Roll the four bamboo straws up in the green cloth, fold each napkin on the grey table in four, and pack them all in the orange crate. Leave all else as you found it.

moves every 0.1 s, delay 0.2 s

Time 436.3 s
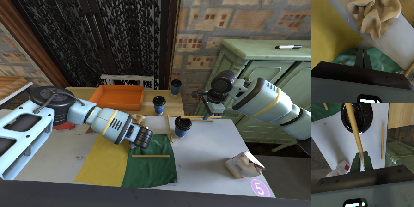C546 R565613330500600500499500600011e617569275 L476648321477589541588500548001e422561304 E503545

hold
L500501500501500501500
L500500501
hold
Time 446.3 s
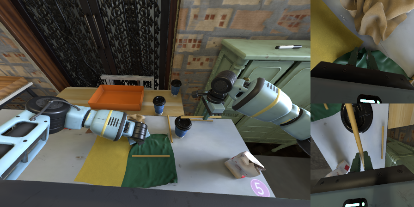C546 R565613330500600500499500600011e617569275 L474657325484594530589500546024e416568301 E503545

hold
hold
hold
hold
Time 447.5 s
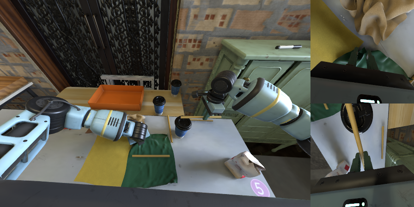C546 R565613330500600500499500600011e617569275 L474657325484594530589500546024e416568301 E503545

hold
hold
hold
hold
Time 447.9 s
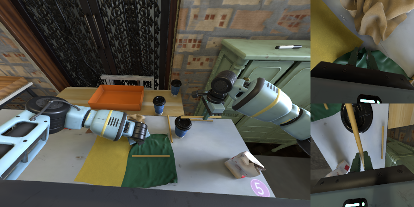C546 R565613330500600500499500600011e617569275 L474657325484594530589500546024e416568301 E503545

hold
hold
hold
hold
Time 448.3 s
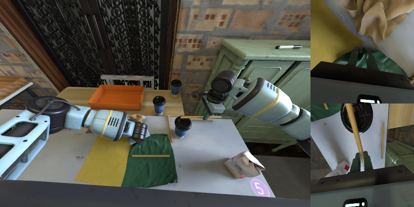C546 R565613330500600500499500600011e617569275 L474657325484594530589500546024e416568301 E503545

hold
hold
hold
hold
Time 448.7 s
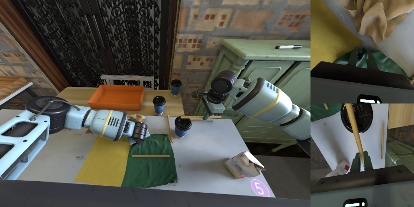C546 R565613330500600500499500600011e617569275 L474657325484594530589500546024e416568301 E503545

hold
hold
hold
hold
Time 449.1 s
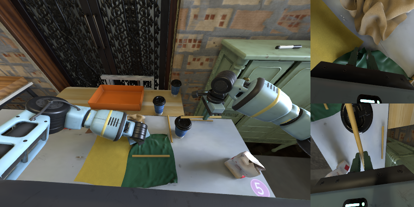C546 R565613330500600500499500600011e617569275 L474657325484594530589500546024e416568301 E503545

hold
hold
hold
L500499500
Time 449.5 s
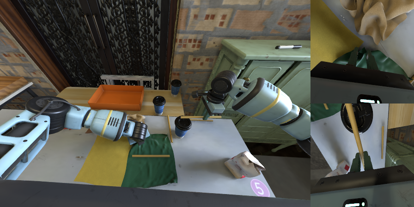C546 R565613330500600500499500600011e617569275 L474657325484594530589500546024e416568301 E503545

L499494501497503498500
L498489502493506497500
L497487503492507496500
L496486502492507496500
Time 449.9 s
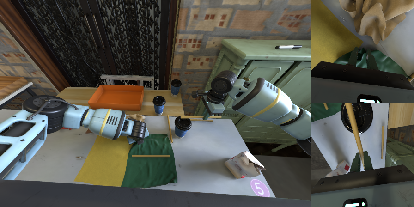C546 R564613330500600500499500600011e617569275 L474655325487595528590500544024e414567301 E503545

L494485499491508497500
L491483497491509497500
L489483495491509497500
L488483495491509498500
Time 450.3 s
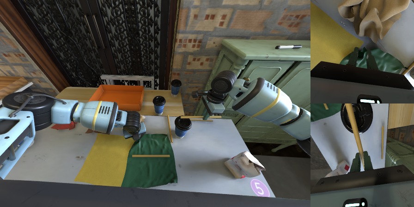C546 R565613330500600500499500600011e617569275 L472649325494599516595500533024e408562300 E503545

L489483495491509498500
L490484496491508498500
L493490497494505499500
hold
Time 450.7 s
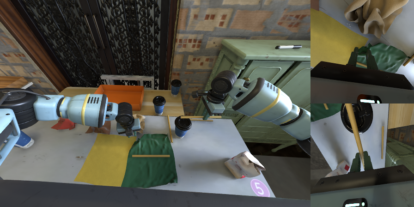C546 R565613330500600500499500600011e617569275 L467641323500600504598500519024e401557298 E503545

hold
hold
R485501492 L491497499500502500500e493493497
R471503484500501500500 L482493497500505500500
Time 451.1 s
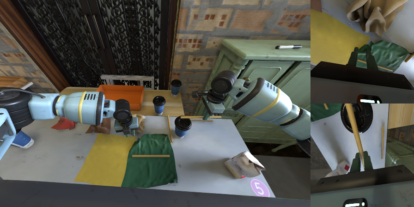C546 R565613330500600500499500600011e617569275 L466640323500600500599500516024e399556297 E503545

R464504481e488504509 L477491495500506500500
R464504481 L478492495500506500500
R465504482499500500500 L479492496500506500500
R466504482 L479491496500506500500
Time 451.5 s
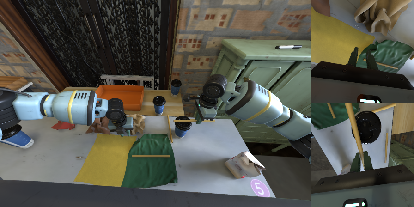C546 R555614325500600500500500600011e614570277 L459637321500600500599500511024e393553294 E503545

R466504482 L478491496500505500500
R465505482 L478492496500505500504
R465512485 L481494496500506500500
R465520489 L485496497500506500504
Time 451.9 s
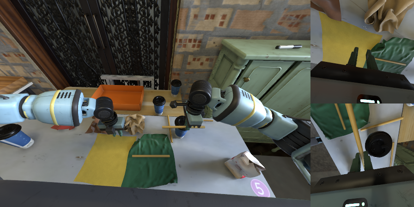C546 R538616316500600500500500600011e607573281 L449633319500600500600500501024e385550288 E503545

R466525491 L486498497500506501500
R466525491 L486498497500506501504
R465525491 L485497497500505500500e492496491
R465524491 L486497497499505500504e490494490
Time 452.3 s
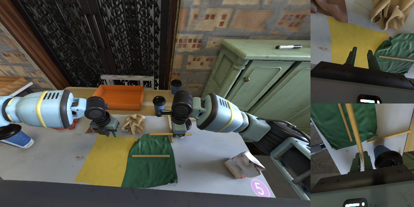C546 R523624311500600499500501600011e596579285 L442631318500600500600500492036e379549283 E503545

R466524491 L486497498500506500500
R468526491 L487498498500506500500
R476530493 L492498498
R484536495 L497499499
